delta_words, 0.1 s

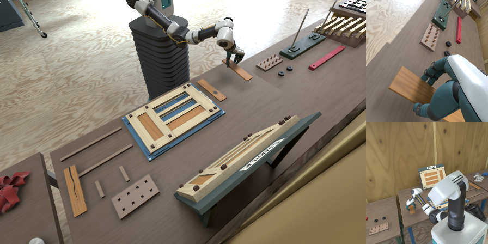R 259 655 945, 0 100 1, 85 -1 53, 42, tips 16 13 125, 24 70 126, 6 71 125, -10 43 56, -22 42 51. Base. Camera 1560, -5 79 61, 100 6 0

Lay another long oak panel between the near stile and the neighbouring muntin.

R left 42 up 1 near 29 cw 12 close 15t502523496i499487497m500491497r500500500l500500500 B500500500
